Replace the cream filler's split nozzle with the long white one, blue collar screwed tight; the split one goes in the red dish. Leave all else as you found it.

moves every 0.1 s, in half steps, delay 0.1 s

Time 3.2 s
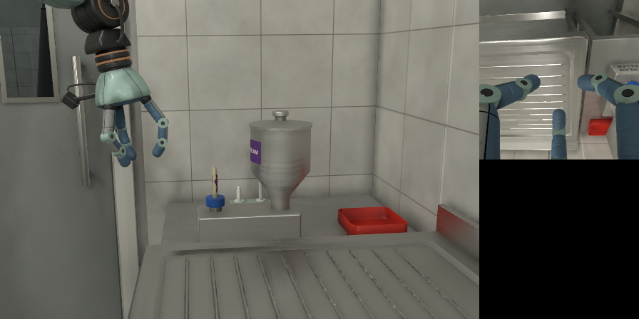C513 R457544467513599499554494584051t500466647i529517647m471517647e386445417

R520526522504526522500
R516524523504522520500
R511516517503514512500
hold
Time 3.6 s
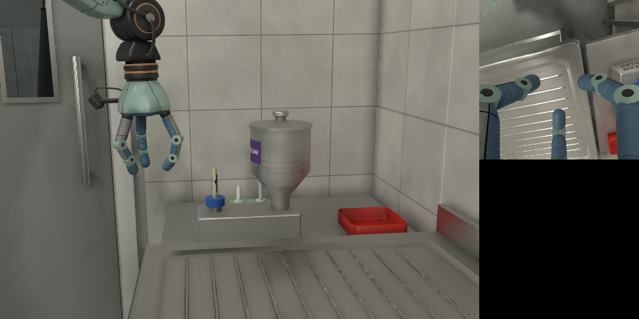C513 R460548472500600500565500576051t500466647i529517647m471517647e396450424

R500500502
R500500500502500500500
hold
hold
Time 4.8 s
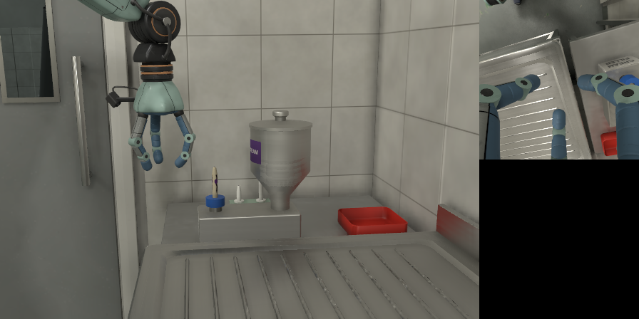C513 R465548484500600501565499576051t500466647i529517647m471517647e401450437

B513535500
B514536500
B514536500
B514535499
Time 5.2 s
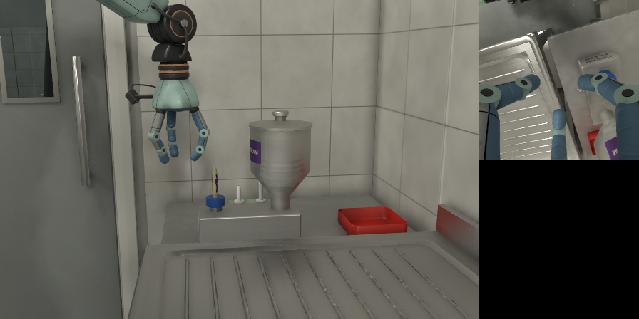C513 R472548502500600500565499576051t500466647i529517647m471517647e407450453

B514534499
B513532500
B511529500
B509525500
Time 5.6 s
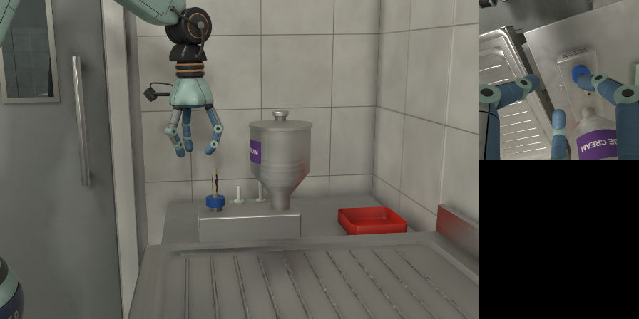C513 R477548514500600500565500576051t500466647i529517647m471517647e413450467

B508520500
B506515500
B504510500
B502505500
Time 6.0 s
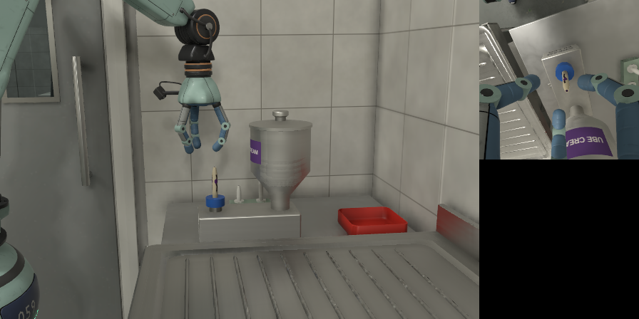C513 R480548521500600500565500576051t500466647i529517647m471517647e415450474

hold
hold
hold
hold
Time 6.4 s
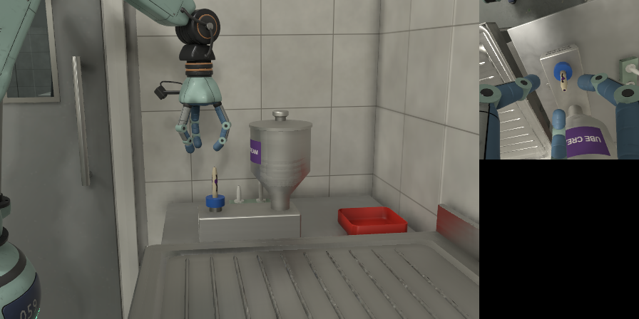C513 R480548521500600500565499576051t500466647i529517647m471517647e416450474

hold
R504512500500512500500
R508522501500524500500
R512528503500532500500
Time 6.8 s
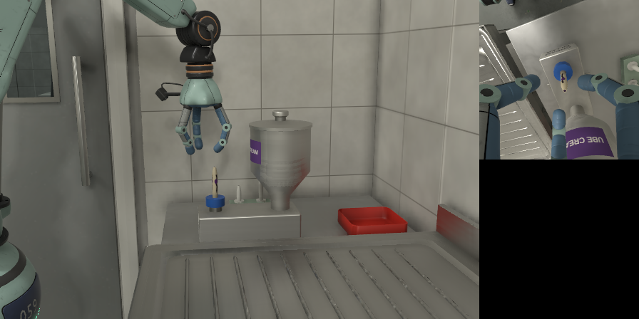C513 R480550521500600500571500570051t500466647i529517647m471517647e417450475

R512530503500534500500
R512532503500534500500
R512534503500536500500
R512532503500536500500
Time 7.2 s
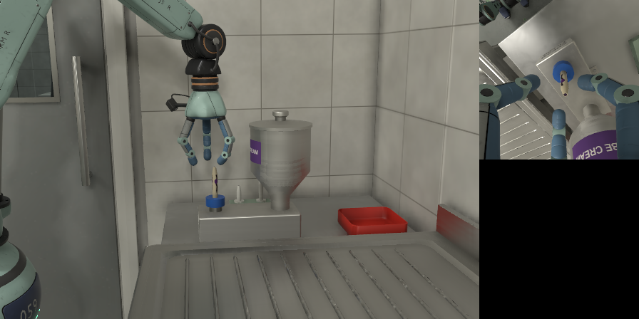C513 R483557522500600500587500549051t500466647i529517647m471517647e421453477

R510532503500534500500
R508534503502534498500
R506534501502536500500
R506534501500536500500
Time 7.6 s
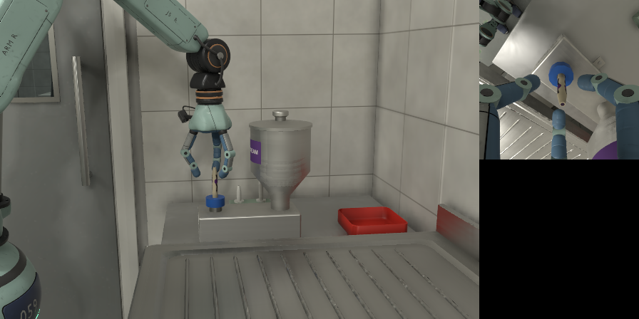C513 R485565523500600501597500524051t500466647i529517647m471517647e425455480

R506534501500534500500
R504534500500534500500
R504534500500534500500
R504534500500530500500
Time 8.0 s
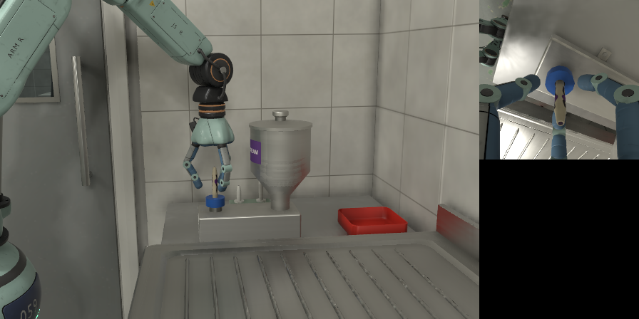C513 R486573523500600500600500495051t500466647i529517647m471517647e429458482

R502532500500526500500t500506500i495497500m505497500
R500532500500516500500t500505500i497498500m503498500
R500530500t500509497i489494496m511494496
R500518500500502500500t500504500i496498500m504498500
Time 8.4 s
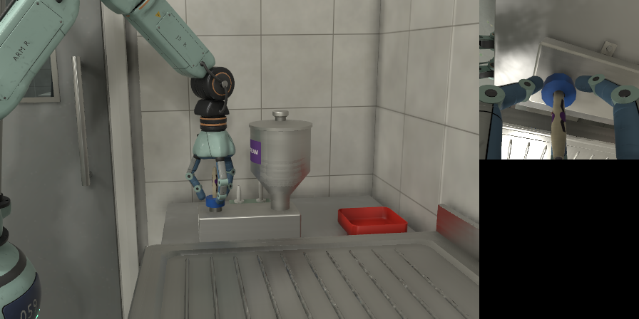C513 R486579523500600500599500485041t500472646i525514646m475514646e432461484

R500506500t500502500i497498500m500501500
Rt500509497i489494496m512493496
Rt500520491i475486486m526485486
Rt500528485i466481476m535479476
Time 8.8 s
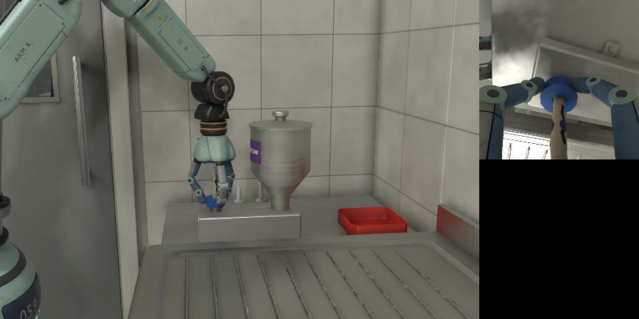C513 R486580523500600500599500485037t500474646i522512646m477514646e432461484

R500500500500496500500i467482478m534480477
R500498500500490500500
R502498500500478500500
R502498500500462498500t500526487
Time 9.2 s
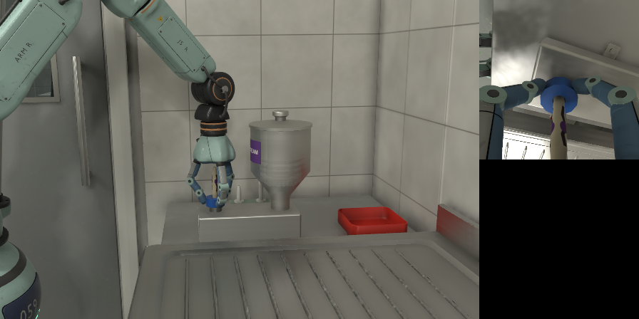C513 R486580523499600500600501493036t500475645i522513645m477513645e432461484

R500498500502432498500
R502498500502406500500
R502498500500394500500
R502498500500392500500
